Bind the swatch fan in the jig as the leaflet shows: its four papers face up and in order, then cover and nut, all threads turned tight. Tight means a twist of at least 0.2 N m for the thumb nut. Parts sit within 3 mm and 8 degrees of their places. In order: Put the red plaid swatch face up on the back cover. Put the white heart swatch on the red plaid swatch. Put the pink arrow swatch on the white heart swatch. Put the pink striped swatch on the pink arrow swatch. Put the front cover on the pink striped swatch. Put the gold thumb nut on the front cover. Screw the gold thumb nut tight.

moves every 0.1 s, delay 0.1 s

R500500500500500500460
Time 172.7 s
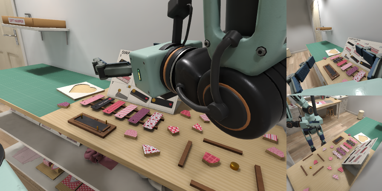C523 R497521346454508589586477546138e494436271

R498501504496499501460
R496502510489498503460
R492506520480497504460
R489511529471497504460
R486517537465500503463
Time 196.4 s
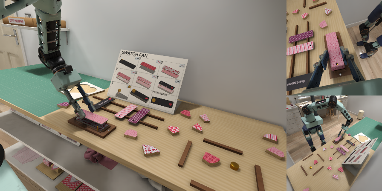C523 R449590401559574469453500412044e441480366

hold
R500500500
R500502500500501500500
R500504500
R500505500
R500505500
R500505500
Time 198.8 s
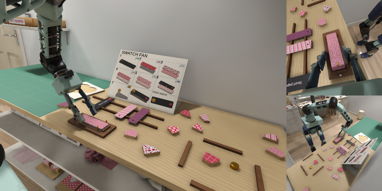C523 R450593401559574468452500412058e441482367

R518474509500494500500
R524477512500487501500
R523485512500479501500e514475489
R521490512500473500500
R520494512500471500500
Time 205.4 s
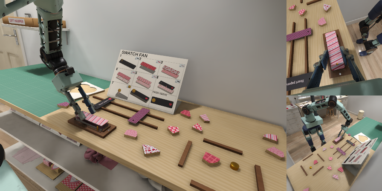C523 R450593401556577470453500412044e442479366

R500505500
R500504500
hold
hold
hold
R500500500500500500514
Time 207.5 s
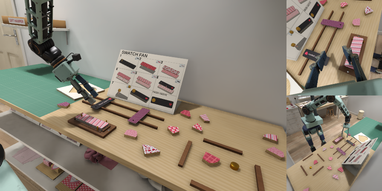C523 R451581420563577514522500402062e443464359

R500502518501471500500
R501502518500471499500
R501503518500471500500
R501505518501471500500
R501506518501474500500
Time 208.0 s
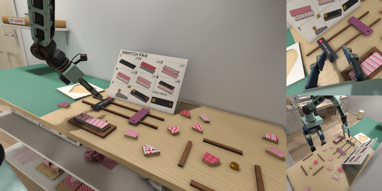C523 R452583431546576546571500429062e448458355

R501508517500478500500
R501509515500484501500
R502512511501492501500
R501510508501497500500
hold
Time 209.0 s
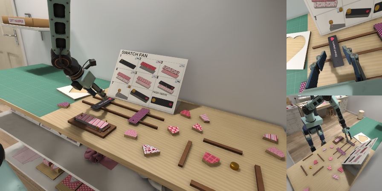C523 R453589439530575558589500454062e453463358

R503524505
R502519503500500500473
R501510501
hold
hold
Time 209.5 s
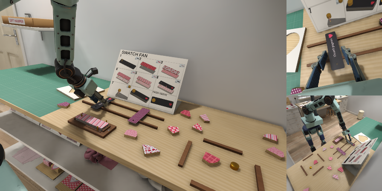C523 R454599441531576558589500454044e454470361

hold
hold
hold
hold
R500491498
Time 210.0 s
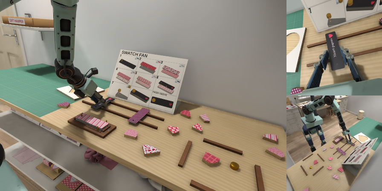C523 R454599441530576558589500454044e454470361

R500481495
R499475488500505500500
R498474481500511500500
R497479478500519500500
R499486476500526500500
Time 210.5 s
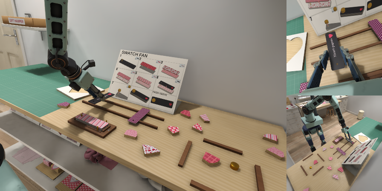C523 R453588435536575555583501444044e453461357

R499493477499529499500
R498495478499529499500
R498497478499529500500
R498498478499530500500
R498499479499530500500
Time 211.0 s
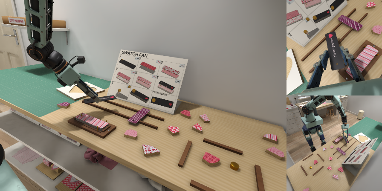C523 R452584421560576524537500407044e443463358

R498501479500530499500
R498502479500529499500
R498503480499529500500
R498504480500529500500
R498505480500527500500
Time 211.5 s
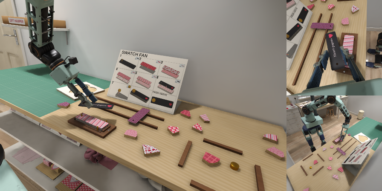C523 R451584411565576492487500401044e441470362

R498506481500524500500
R499508483500520500500
R499511487500512500500
R499512491499505500500
R499508495500502500500
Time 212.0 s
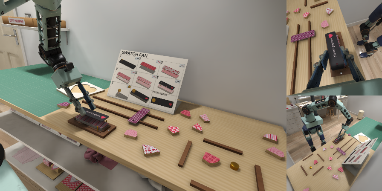C523 R450589402558576470454500411044e442477365

hold
R500500500
hold
hold
R500501500
R500503500
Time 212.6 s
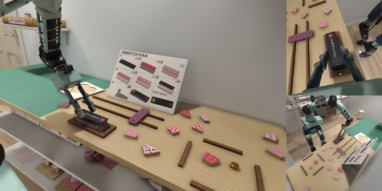C523 R449590401558576469453500412044e442478366

R500504500500501500500
R500505500
R500505500
R500505500
R500505500
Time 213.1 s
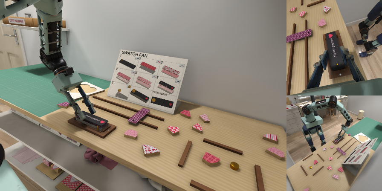C523 R449593401557576469452500412044e441480366

R500504500
hold
R500501500
hold
hold
R500500500500500500514
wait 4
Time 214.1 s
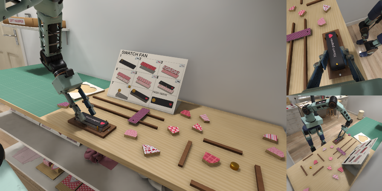C523 R449594401557576469452500412044e441481367

hold
hold
hold
R500499500
R503491499
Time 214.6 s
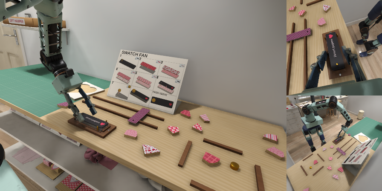C523 R449594401557576469452500412058e441481367

R508483497
R521477492
R534475487499499500500
R546477483499497500500
R553481480500495500500
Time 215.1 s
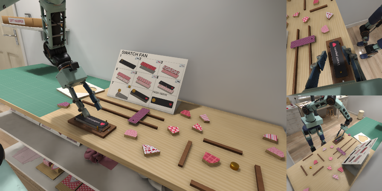C523 R461584396558576470453500412058e450467360

R556486478500493500500e530470478
R557490479500491500500
R556493479500490500500
R555494479500490500500
R555495479500489500500
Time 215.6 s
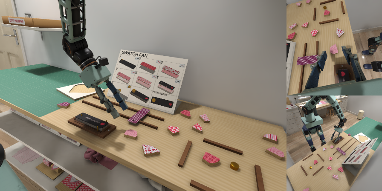C523 R492578384561576480468500405058e464452347

R556496479500489500490
R556498479500489500500
R555499480500489500500
R556500479500489500500
R555501479500490500500
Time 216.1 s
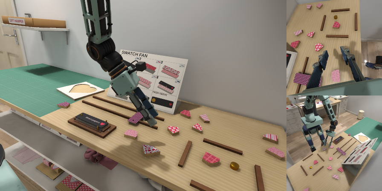C523 R523576372564577493489500401048e474444335

R556502480500490500500e524498482
R556504480500491500500e527501483
R557505479500492500500
R557506479500493500500
R558508479501495500500
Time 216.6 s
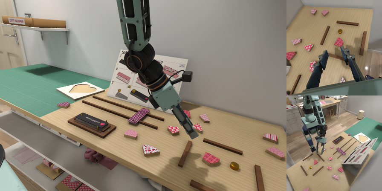C523 R554578360563577504506499400048e488446326

R557511480501497500500
R550513483
R542514487
R528514493
R516513497
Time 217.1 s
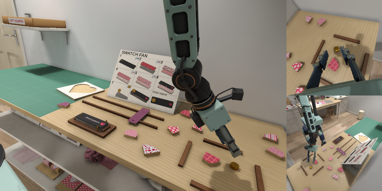C523 R580585350563578506510500401048e503454321

R507507500
hold
hold
hold
R505514501
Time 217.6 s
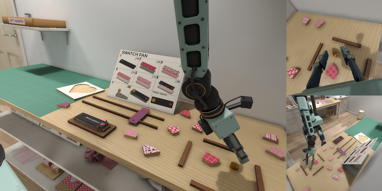C523 R583588350563577507510500401048e505456321

R510526502
R509529502
R504522501500500499469
R500512501
hold
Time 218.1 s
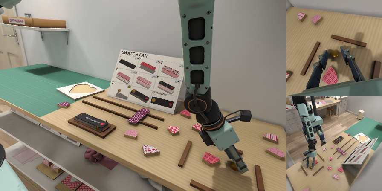C523 R586600350564577506510500401040e512467322

hold
R500500500
hold
hold
hold
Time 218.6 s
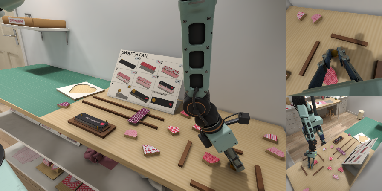C523 R586600350564577506510500401025e512467322

R496492500500500500490
R491483502
R479476506500499500500e480476504
R467474511
R456475515500497500500
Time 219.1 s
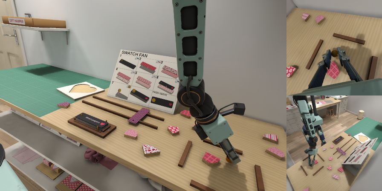C523 R579592352564577507511500401024e508460323

R448479518500495500500
R445483520500493500500
R444487521499492500500
R444490521499491501500
R443491522500491501500
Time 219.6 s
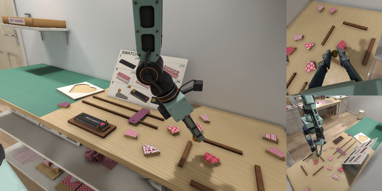C523 R551582363562577515523500403024e493447324

R444493521500491500500
R445495521500491500500
R445496521500490500500
R445497521500490500500
R443498521500490501500e475497511
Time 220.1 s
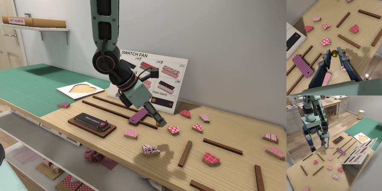C523 R517579377558577527542500409024e479442329

R444499520500490501500
R444499520500490500500
R444500521500490500500
R443502520500491500500
R443503520500491500500
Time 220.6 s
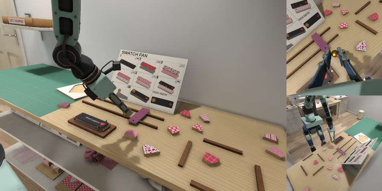C523 R486579388552577537558500418024e466442337

R444504520500490500500
R443505520500490501500
R443507520500492501500
R444509519500493500500
R452511517500495500500
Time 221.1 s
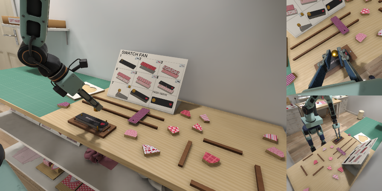C523 R455582399546577545570500428024e453449347

R461513513500497501500
R473514509500498501500
R485513505
R494508502
R499504500
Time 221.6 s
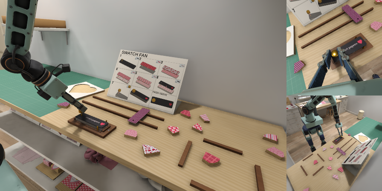C523 R442589404545577546572500431024e447457354

hold
hold
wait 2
R499501501
R499502501
R500503500
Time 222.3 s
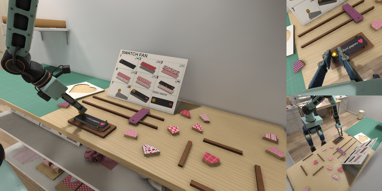C523 R442589404544577546572500431024e447457354

R500503499
R500503499
R500503500
R500503500
R500503500
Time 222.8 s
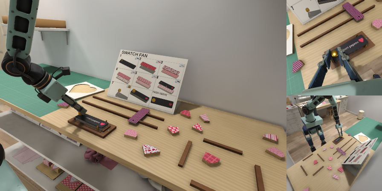C523 R442591404544577546572500431024e447459355

hold
R500501500
hold
hold
R500500500500500500519
hold
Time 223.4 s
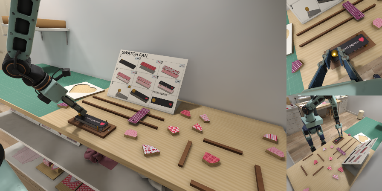C523 R442592404544577546572500431025e447459355

hold
hold
hold
hold
R500500500498497502500
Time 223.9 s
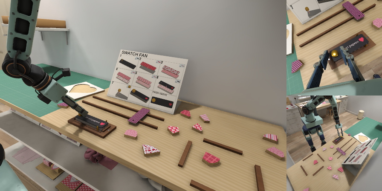C523 R442592404544577546572500431044e447459355

R501499500493490506500
R502499500488484509500
R502499500484480511500
R500499500483478510500
R500498501485479508500e526493488
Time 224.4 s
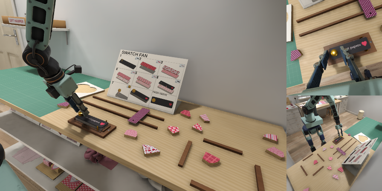C523 R442591404519591536589499455044e459451348

R500498502486481506500e536505494
R501499503486480505500e550518499
R501499502485476503500e553528502
R501499502485475502500
R499499501486475501500
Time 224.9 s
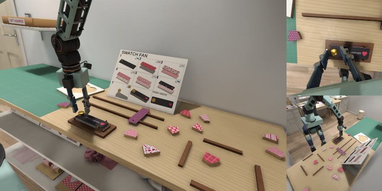C523 R443591405502599512600499494044e482461347

R499499501489476500500
R500500500493480500500
R501500500497485500500
R500500500499492499500
R500500500
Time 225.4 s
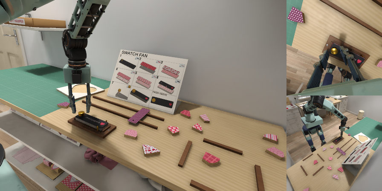C523 R443590405500600500597500526044e487468349

hold
hold
R501504499500500500490
R501507499
R500506499
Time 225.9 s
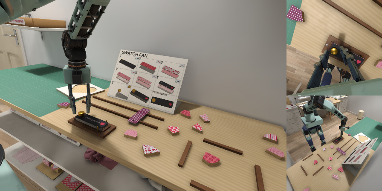C523 R443592405500600500596500526034e487469350

R500503500500500500487
hold
hold
hold
R500500500500504500500
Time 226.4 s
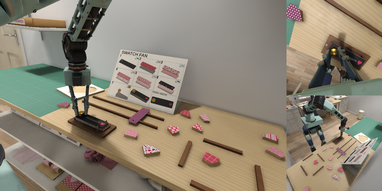C523 R443593405500600500596500526025e487470350

R500501500500523500496
R500501500500544500500
R500502500500554500500
R500502500500554500500
R501502500500554500500
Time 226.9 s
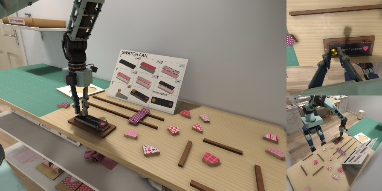C523 R443593405500600500588500453025e480465350

R501503500500555500500
R501503500499555500500
R501503500499555500500
R501503500499555500500
R501503499499555499500
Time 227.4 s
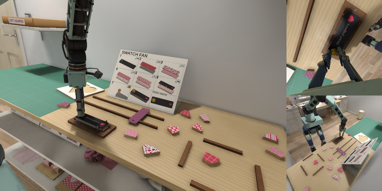C523 R442593405499600500504500400025e471459351

R501503499499555499500
R501503499499555500500
R501503499499555500500
R501503499499550500500
R501503499499532499500
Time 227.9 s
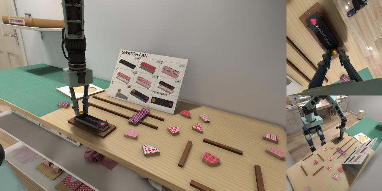C523 R443593405499600501417500445025e460455351

R501503499499511499500
hold
hold
R500500500500500500500
hold
hold
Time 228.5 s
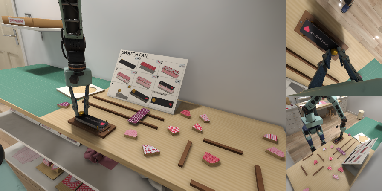C523 R443593405500600500411500454025e458455351

hold
R500500500500499500510
hold
R500500500500500500500
hold
R500500500500491500500
